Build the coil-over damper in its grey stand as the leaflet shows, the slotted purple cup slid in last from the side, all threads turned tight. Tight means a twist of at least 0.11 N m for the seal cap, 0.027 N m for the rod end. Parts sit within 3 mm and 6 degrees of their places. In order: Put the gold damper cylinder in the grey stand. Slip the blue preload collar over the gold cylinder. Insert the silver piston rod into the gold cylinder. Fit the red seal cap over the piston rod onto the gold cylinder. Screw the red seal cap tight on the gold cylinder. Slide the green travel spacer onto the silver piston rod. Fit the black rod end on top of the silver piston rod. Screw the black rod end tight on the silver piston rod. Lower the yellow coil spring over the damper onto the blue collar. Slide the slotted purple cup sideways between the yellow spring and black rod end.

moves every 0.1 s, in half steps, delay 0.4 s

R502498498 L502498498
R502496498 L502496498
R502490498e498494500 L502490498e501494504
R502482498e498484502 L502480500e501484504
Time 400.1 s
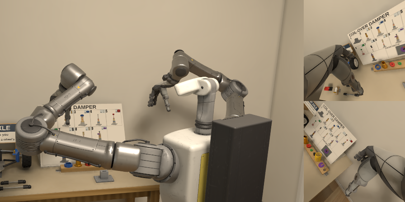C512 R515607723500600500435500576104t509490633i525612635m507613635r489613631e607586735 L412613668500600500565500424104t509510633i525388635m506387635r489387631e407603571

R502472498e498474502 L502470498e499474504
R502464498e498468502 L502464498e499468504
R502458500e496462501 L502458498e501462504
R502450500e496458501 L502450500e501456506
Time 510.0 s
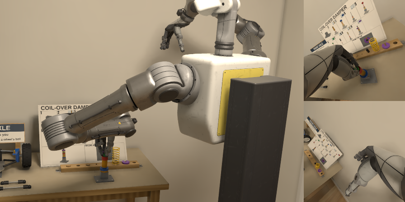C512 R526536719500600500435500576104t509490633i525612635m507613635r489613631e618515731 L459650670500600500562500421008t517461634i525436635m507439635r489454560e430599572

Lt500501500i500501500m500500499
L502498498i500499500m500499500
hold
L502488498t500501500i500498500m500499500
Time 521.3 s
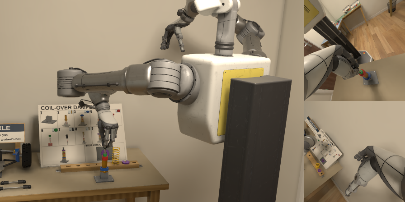C512 R526536719500600500435500576104t509490633i525612635m507613635r489613631e618515731 L458640672498600500456500590003t517459634i526439635m506441635r489454560e433565617

Lt499486495e503494506
L500496498500496500500t499493498i499505499m500503499
L500492498500492500500t500499500i500500501m500500501
L499494496502484498500t500501500i500499500m500499500e498492500
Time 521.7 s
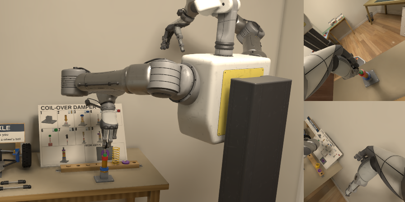C512 R526536719500600500435500576104t509490633i525612635m507613635r489613631e618515731 L458640672497600499466500594003t517459634i526439635m506441635r489454560e434565618

L499496494503474495500e490484489
L497496494503452495500t500501499i500499499m500499499
L497498494504420497500
L497498496502398498500t499505500i499495500m500494500r500500501
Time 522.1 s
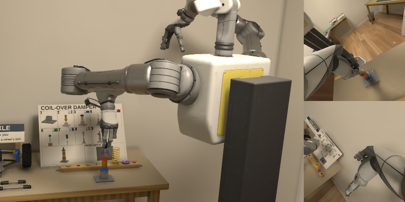C512 R526536719500600500435500576104t509490633i525612635m507613635r489613631e618515731 L458640672497600499463500593005t517460634i526438636m506440636r489454560e433563618

L497498494502390498500t499508500i500492499m500490500r500502505
L499498494502388498500i499493499m500491500r500503507
L499498494502388498500t499504500i500497500m500496500r500502507
L499498494502390498500i500500501r500500505e470490403
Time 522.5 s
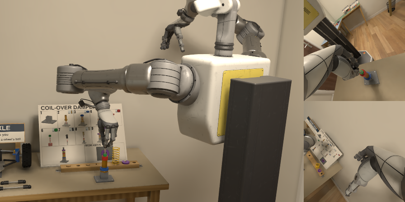C512 R526536719500600500435500576104t509490633i525612635m507613635r489613631e618515731 L458640671499600500426499568008t517461634i527436635m506439635r489454560e427563608

L499498496502390500500r500500503
L501498496502396500500i500501500r500500502
L503498495504408499500
L503498495504418499500r500500501e493490452
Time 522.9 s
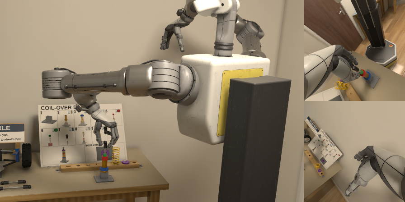C512 R526536719500600500435500576104t509490633i525612635m507613635r489613631e618515731 L458640671499600500400499493024t515469634i526429635m506429635r489457568e420562588

L505498495504420497500
L508498497504420497500
L508500497502418500500
L506500497502406502500
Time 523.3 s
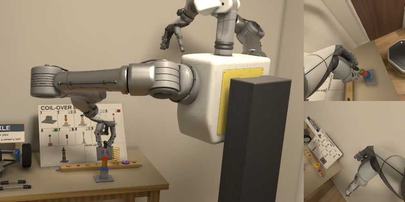C512 R526536719500600500435500576104t509490633i525612635m507613635r489613631e618515731 L457640671499600499430498429023t515469634i526430635m506429635r489457571e417558574

L504498499502394502500
L502498502502388502500
L502498502503388504500e541594557
L504498501501388504500
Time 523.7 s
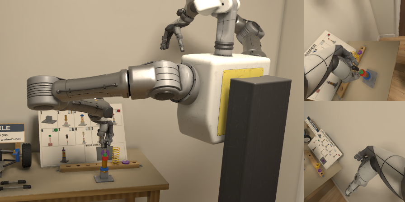C512 R526536719500600500435500576104t509490633i525612635m507613635r489613631e618515731 L458640670501600499481499402023t515469634i526430635m506429635r489457571e419574566

L504496499501396504500
L504496497500434502500
L504496497500474502500
hold
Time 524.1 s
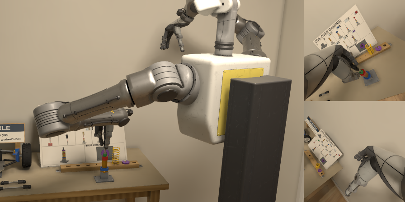C512 R526536719500600500435500576104t509490633i525612635m507613635r489613631e618515731 L458640670501600500558500418023t515469634i526430635m506429635r489457571e428594575

L502500498498500502500
L500498498
Li500501500
L500498498500504500500t501496500i500504500m500504500
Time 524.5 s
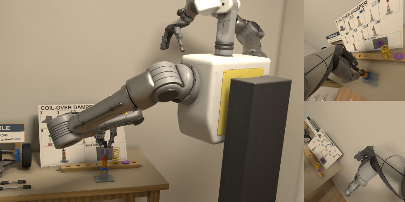C512 R526536719500600500435500576104t509490633i525612635m507613635r489613631e618515731 L459639671501600501585500447023t515469634i526430635m506429635r489457571e433601582

L500498500500506500500i500504500
L500498498500508500500i500505500m500504500
L500498498500510500500t500497500i500505500m500504500
L500498498500516500500i500505500m500504500
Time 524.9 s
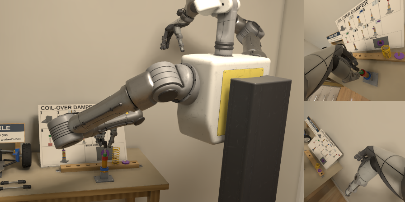C512 R526536719500600500435500576104t509490633i525612635m507613635r489613631e618515731 L459639671500600500585500447023t515469634i526430635m506429635r489457571e433601582

L500498498502528500500t500497500i500505500m500504500
L499498496500560500500t500497500i500505500m500504500
L499500496500592500500t500497500i500505500m500504500
L497500496502608500500t500498500i499502500m501500500
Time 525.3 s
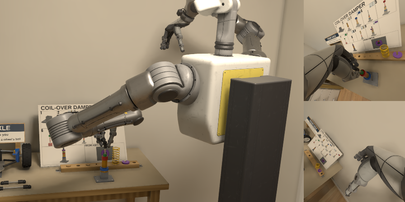C512 R526536719500600500435500576104t509490633i525612635m507613635r489613631e618515731 L459639671500600500581500441012t516464634i526437635m506435635r489457571e432599580

L497502496502610498500t501492497i498503498m500502498r500500498
L499502496500610498500t501485495i498506497m500505497r500500497
L498502498500610498500t501484494i498507497m499507497r500500497
L496502499501610496500t501485495i498508497r500500497
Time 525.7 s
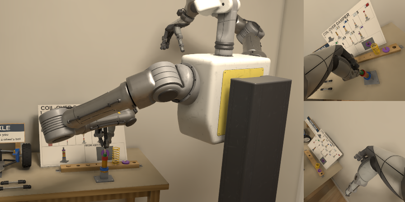C512 R526536719500600500435500576104t509490633i525612635m507613635r489613631e618515731 L458640671499600499543500410007t516463634i526441636m506439635r489457571e424588568

L494502499499608496500t501486495r500500497
L494500501500608498500t501486495r500500497
L500500502500610498500t501486495r500500497
L506502501500612498500t500486495r500499497
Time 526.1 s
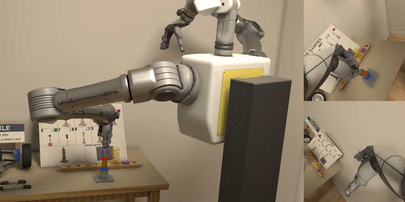C512 R526536719500600500435500576104t509490633i525612635m507613635r489613631e618515731 L458640670498600499464499407004t517460633i525441635m506439634r489457568e418565569

L504504499498614498500t500486495r500499497
L504502499496612501500t500486495
L504502499496612501500t500486495r500499498
L504504501498612500500t500486495
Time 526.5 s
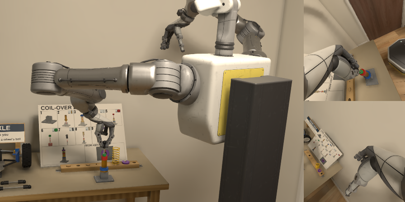C512 R526536719500600500435500576104t509490633i525612635m507613635r489613631e618515731 L457640671499600501408499460004t517460633i525441635m506439634r489456564e419559585

L504504499498612500500t500486495i499508497r500499499
L504504499498612502500t500486495r499498499
L504502499499604504500t500487495
L504502497498566502500t499487496
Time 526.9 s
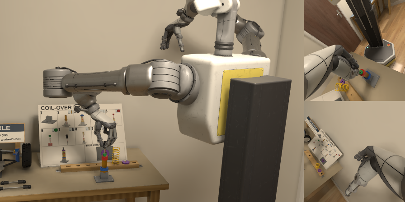C512 R526536719500600500435500576104t509490633i525612635m507613635r489613631e618515731 L457640671500600502408500539004t517460633i525441635m506439634r489455561e426564604

L502502498498526502500t499487496
Lt499487496
Lt499487496
L500498498t499490497i498506498m500504498
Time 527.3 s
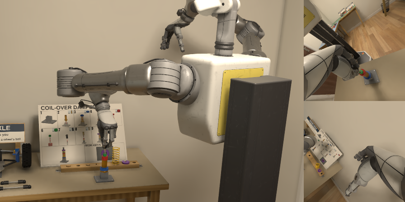C512 R526536719500600500435500576104t509490633i525612635m507613635r489613631e618515731 L458640672501600501459499591003t517460633i526441635m506440634r488453560e432565616

L502494498500494500500t500497499i499502499m500501499e500492502
L501492496500488500500t500500499i500499500m500499500e498484502
L501492496498480500500t500501500e498480502
L499494496500466500500e493486493
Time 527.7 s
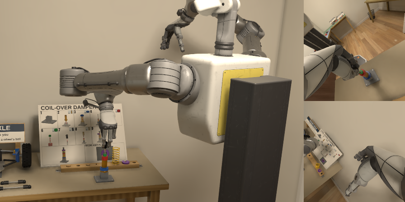C512 R526536719500600500435500576104t509490633i525612635m507613635r489613631e618515731 L458640672500600501464499593003t517460633i526441635m506440634r488453560e433565617

L499498496500436500500t500501500i500499500m500499500
L499498496500408498500t500503500i500497500m500497500
L497498494502394498500t499507500i500491500m500492500r500502503
L497498494502390500500i499490499m500492500r500501505
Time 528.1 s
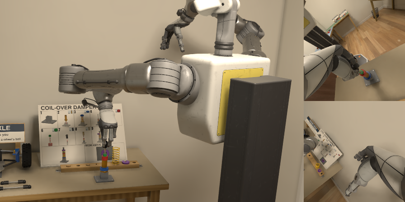C512 R526536719500600500435500576104t509490633i525612635m507613635r489613631e618515731 L458639672500600500454500589007t517462633i526440636m506438635r488453560e431561616

L499498494502390498500i499494500m501495501r501501506
L499498494502390498500r501501506e468496406
L499498494502390500500r500501505
L501500496502390500500t500500501r500502504e477472414
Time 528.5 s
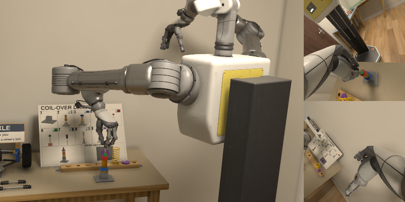C512 R526536719500600500435500576104t509490633i525612635m507613635r489613631e618515731 L458639672499600500409499541017t516466634i526434635m506433635r488454562e424562601

L501500496504402497500r500501503
L502496498504416499500
L505498495504424499500
L507500495504424499500
